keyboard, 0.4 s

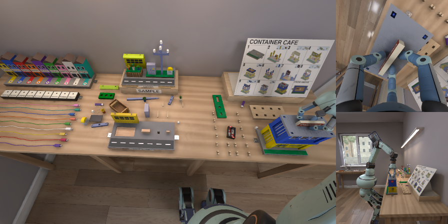R 554 493 268, 3 100 -8, 3 8 100, 31, tips 0 -24 146, 20 12 146, -20 12 146. Base. Camera 1448, 0 84 54, 100 0 0

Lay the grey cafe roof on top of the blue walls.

> r20 s1 thumb 0 -1 1
